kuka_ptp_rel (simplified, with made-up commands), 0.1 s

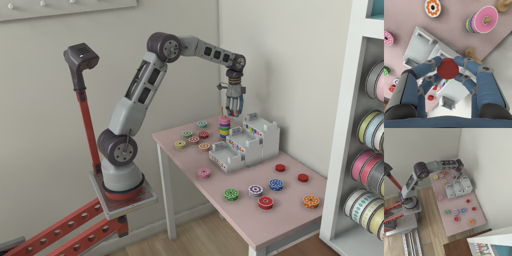R joints -8 31 85 0 65 -29, 900 84 211, 0 0 -100, 80 59 0, 21, tips 19 -18 145, 18 19 145, -18 18 145, -18 -18 145. Torso joints 366. Base. Camera 84 -1156 856, 38 81 -44, 89 -45 -6

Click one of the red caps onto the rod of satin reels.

GRIP(5.8)
SET_base({forward 0.0, left 6.5, turn_left -0.01})
